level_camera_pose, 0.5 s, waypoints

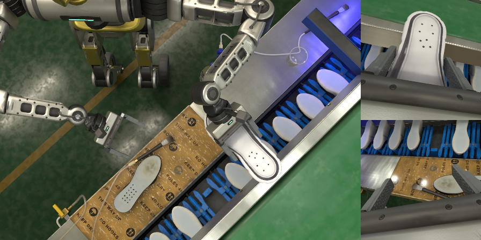R -166 1049 30, 80 46 -38, -43 0 -90, 110. L 186 876 12, 59 49 -64, -73 -1 -68, 88. Camera 1274, 0 100 10, 100 0 0
R459762258580546462457500410110 L547719253559549436427499432088

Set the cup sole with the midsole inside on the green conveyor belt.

R459762258580546461457500410110 L573719237559550437427500431078
